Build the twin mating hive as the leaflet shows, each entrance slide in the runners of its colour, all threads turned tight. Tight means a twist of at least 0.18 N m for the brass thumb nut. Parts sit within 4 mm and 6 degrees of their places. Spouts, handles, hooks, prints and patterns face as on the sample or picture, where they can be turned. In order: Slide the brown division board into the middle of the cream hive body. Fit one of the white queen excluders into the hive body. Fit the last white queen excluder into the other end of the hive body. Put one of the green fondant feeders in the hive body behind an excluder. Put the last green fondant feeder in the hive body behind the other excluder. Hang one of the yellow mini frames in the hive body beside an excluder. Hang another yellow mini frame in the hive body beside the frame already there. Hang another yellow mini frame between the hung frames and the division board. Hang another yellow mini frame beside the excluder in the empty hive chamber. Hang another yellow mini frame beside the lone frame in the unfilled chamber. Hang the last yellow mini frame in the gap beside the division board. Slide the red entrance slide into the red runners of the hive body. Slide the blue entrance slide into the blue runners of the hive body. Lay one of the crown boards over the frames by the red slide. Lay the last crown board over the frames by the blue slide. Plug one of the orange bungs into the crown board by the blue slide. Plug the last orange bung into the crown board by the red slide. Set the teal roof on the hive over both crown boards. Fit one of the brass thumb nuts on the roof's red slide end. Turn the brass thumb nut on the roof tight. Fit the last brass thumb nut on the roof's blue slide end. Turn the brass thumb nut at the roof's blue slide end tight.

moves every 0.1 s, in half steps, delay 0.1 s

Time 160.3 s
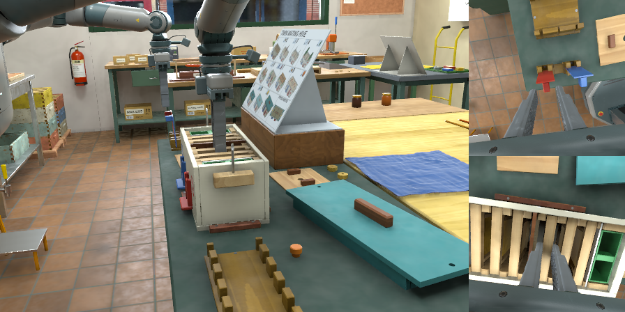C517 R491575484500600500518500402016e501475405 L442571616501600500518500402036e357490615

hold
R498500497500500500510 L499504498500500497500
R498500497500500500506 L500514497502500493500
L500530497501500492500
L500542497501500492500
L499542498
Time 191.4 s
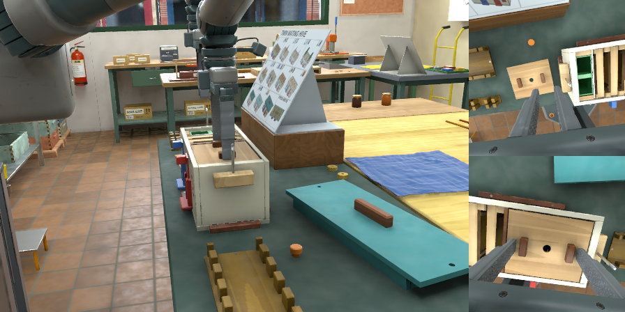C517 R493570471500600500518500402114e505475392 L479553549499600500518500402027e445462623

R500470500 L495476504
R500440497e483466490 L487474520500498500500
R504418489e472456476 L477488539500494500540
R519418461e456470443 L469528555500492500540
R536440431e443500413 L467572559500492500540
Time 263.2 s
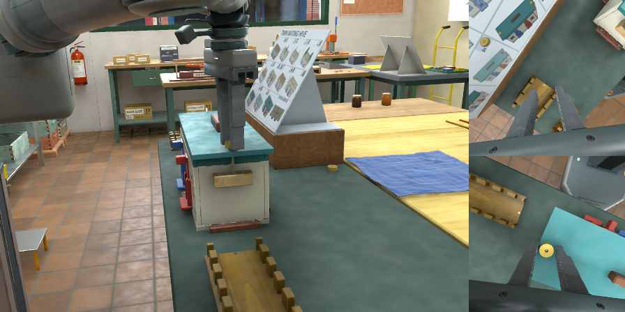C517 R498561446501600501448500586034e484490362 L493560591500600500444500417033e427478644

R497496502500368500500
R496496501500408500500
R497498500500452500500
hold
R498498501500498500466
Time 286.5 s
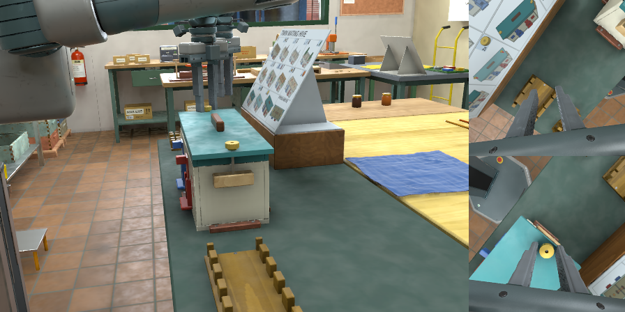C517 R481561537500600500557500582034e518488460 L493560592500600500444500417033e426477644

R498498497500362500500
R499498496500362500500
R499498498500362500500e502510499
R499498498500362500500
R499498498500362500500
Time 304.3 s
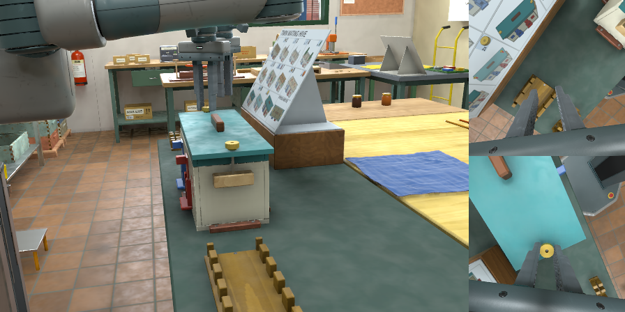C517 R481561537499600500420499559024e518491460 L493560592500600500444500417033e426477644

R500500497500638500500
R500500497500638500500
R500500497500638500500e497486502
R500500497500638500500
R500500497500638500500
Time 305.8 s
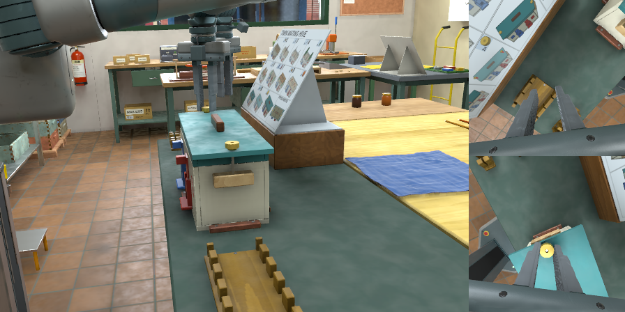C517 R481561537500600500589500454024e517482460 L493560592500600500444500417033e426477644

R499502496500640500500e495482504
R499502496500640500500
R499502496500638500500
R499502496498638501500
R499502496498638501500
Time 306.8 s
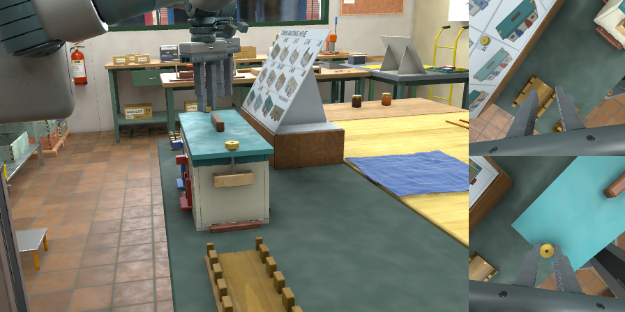C517 R481561537500600500431500428024e515474461 L492560592500600500444500417033e426478644

hold
R499502496500500500510
hold
hold
R499498498
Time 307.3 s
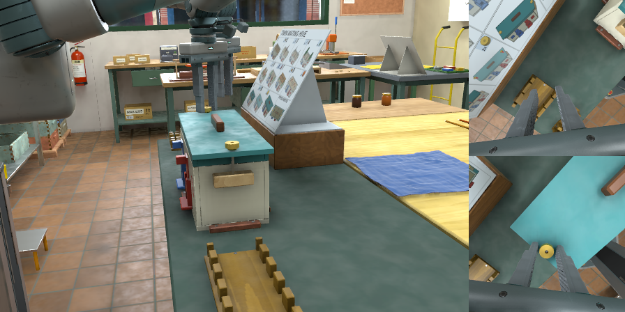C517 R481561537500600500430500428034e515474461 L493560592500600500444500417033e426478644

R497498500500492500500
R497498500500454500500
R499498498500410500500
R499498498500376500500
R499498496500366500500
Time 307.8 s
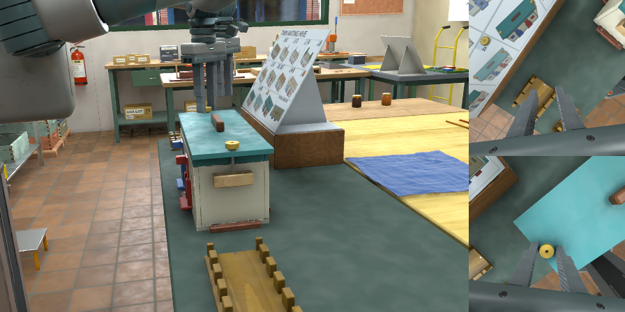C517 R481561537500600500456500410034e516477461 L493560592500600500444500417033e426478644

R498498497500362500500
R498498497502362499500e505518496
R498498497502362499500
R499498498502362499500
R500498497500362500500
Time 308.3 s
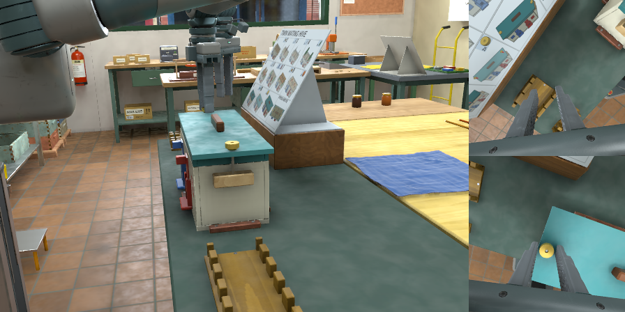C517 R481561537500600500554500416034e517481461 L493560592500600500444500417033e426477644

R500498497500362500500
R499498498500362500500
R498498497500362500500e503518498
R498498497500362500500
R498498497500362500500
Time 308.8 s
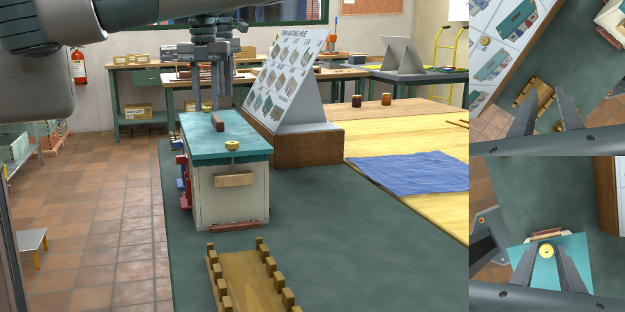C517 R482561537500600500600500493034e517484461 L493560592500600500444500417033e426478644

R499498498500362500500
R499498498500362500500e503516498
R499498498500362500500
R498498497500362500500
R498498497500362500500
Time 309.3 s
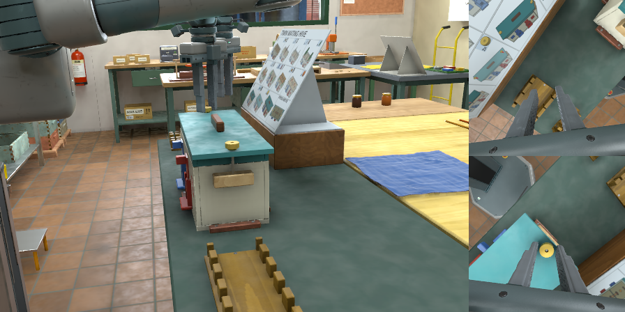C517 R481561537500600500549500587034e518488460 L493560592500600500444500417033e426478644

R498498497500362500500e501514502
R498498497500362500500
R499498498500362500500
R498498497500362500500
R500498497500362500500
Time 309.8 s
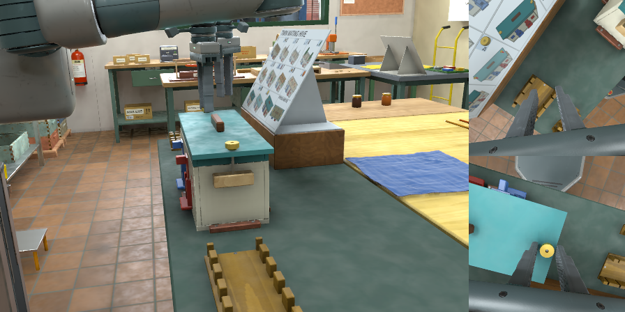C517 R481561537500600500459500591034e518490460 L493560592500600500444500417033e426477644

R499498496500362500500e500512503
R499498498500364500500
R499498498500362500500
R499498498500370500500
R499498496500408500500
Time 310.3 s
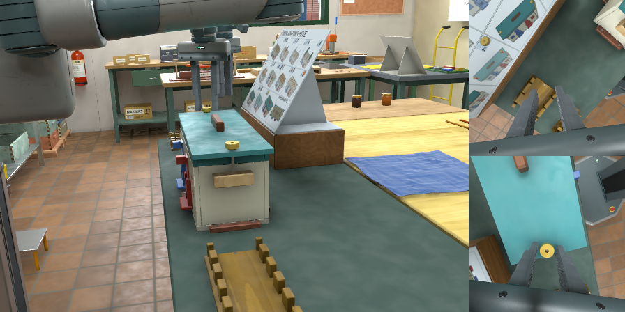C517 R481561537499600500400499502034e518494461 L493560592500600500444500417033e426478644

R498498497500452500500
hold
R498498497502498499466
hold
hold
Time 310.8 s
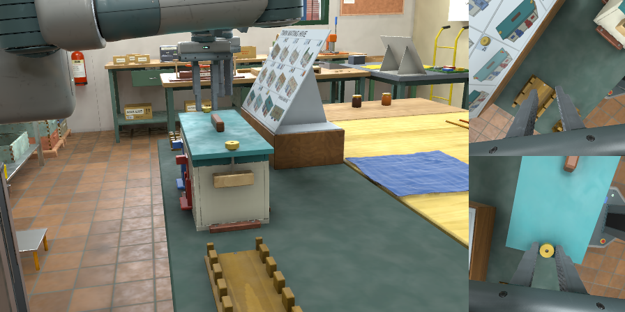C517 R481561537500600499404499472024e518494461 L493560592500600500444500417033e426478644

R499498498500500500500
hold
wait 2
R498498497500546500500e500494497
R498500497500592500500
R498500497500628500500
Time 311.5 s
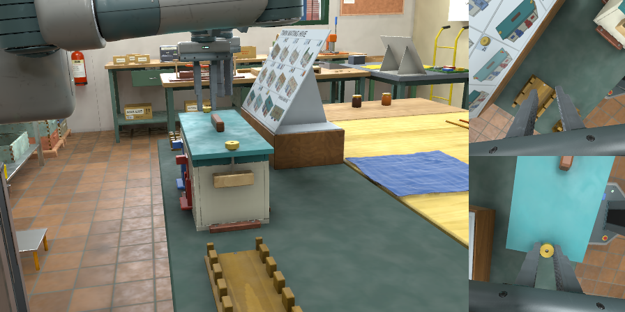C517 R481561537500600500400500493024e518494461 L493560592500600500444500417033e426477644

R499500498500636500500
R499500498500636500500e499486498
R500500497500638500500
R500500497500638500500
R500500497500638500500
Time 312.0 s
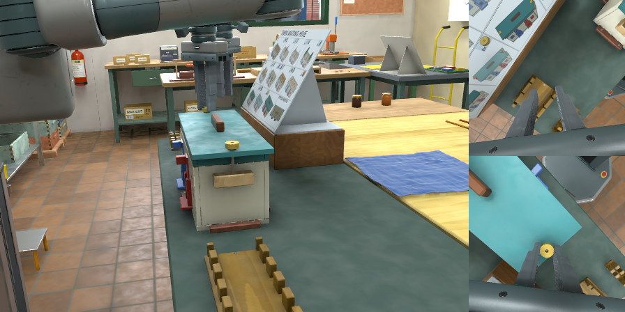C517 R481561537500600500442500581024e518491460 L492560592500600500444500417033e426478644

R500500497500638500500
R500500497500638500500
R500500497500638500500e498488501
R500500497500638500500
R500500497500638500500
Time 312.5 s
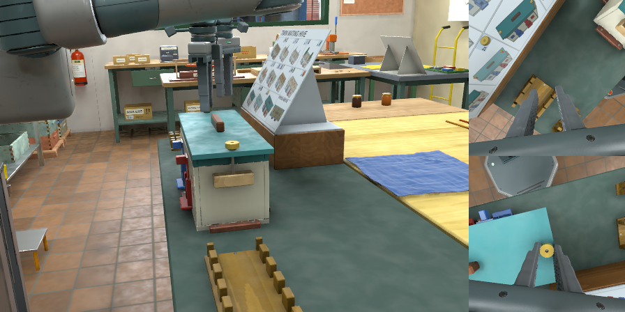C517 R481561537500600500530500595024e518489460 L492560592500600500444500417033e426478644

R500500497500638500500e497484502
R500500497500638500500
R500502497500638500500
R499502496500638500500
R499502496500638500500
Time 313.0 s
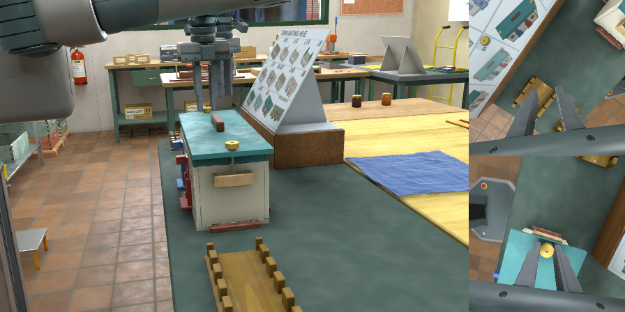C517 R481561537500600501597500524024e517485460 L492560592500600500444500417033e426478644

R499502496500638500500e497484502
R499502496500638500500
R499502496500638500500
R499502496500640500500
R499502496500640500500e495484504
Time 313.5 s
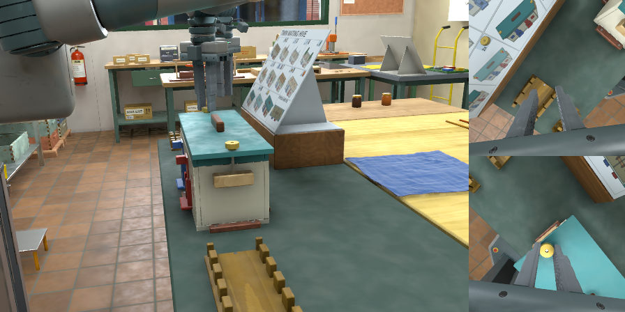C517 R481561537500600500571500429024e517482460 L492560592500600500444500417033e427477644

R499502496500638500500
R499502496498638501500
R499502496498638501500
R499502496500640500500
R498502497500634500500e494478505
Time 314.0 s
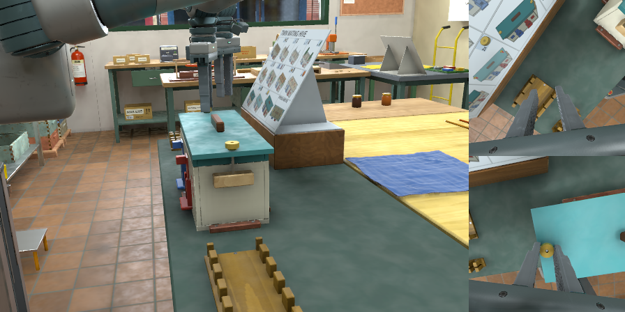C517 R482561537500600500466500406025e516477461 L493560592500600500444500417033e426478644

R498500497500594500500
R498500497500550500500
hold
hold
hold
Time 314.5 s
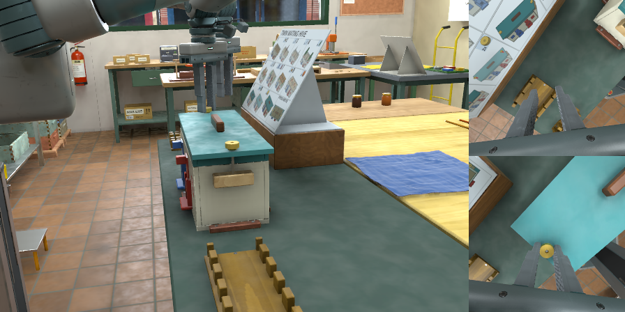C517 R481561537500600500431500428025e515474461 L493560592500600500444500417033e426478644

R498498497500500500521
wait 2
R499498498
R499496498
R499486498
R500468497
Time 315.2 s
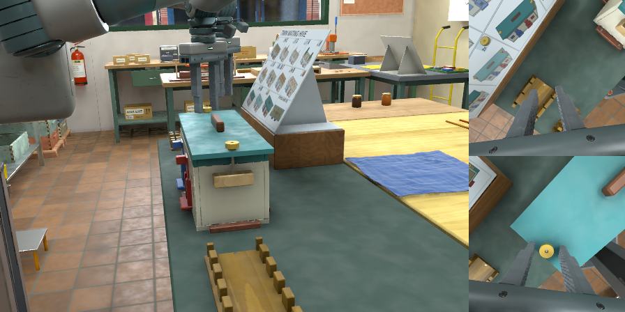C517 R481561537500600500431500428046e515474461 L493560592500600500444500417033e426478644

R500442493500494500500
R499422486500488500540
R501422474500474500540
R504432465500462500540
R506446458500454500540
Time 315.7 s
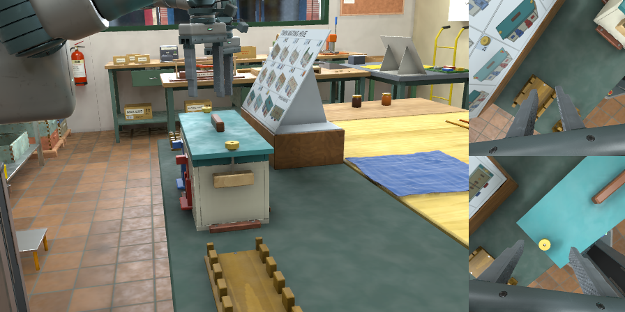C517 R482547534500600500441500419097e514467456 L492560592500600500444500417033e426478644

R508450457500452500531
R506456458500454500500
R506460461500458500500
R503468470498468501500
R502476479500478500500
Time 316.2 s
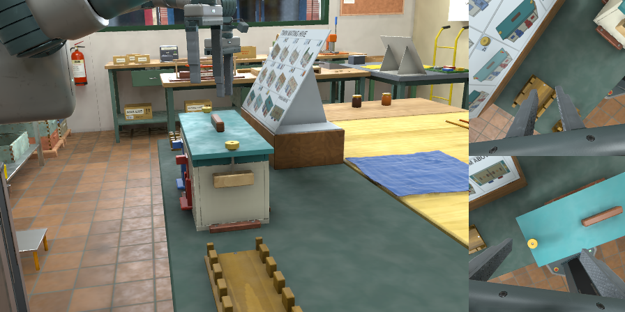C517 R483538526500600500468500405128e514465448 L493560592500600500444500417033e426478644

R499488488499488498500
R498494494
hold
R499498498
hold
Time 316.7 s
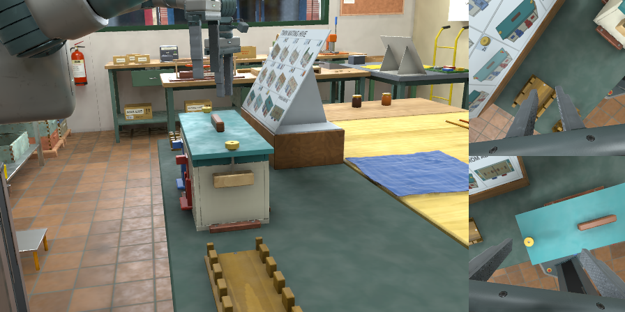C517 R484536524501600500475500403128e514464446 L493560592500600500444500417033e426478644

hold
hold
hold
hold
hold
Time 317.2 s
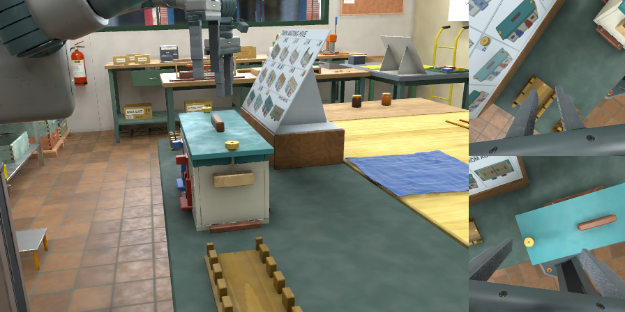C517 R484536524501600500475500403128e514464446 L493560592500600500444500417033e426478644

hold
hold
hold
hold
hold
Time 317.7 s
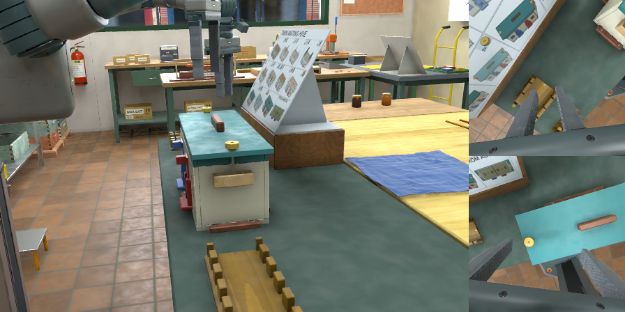C517 R484536524501600500475500403128e514464446 L493560592500600500444500417033e426478644

done
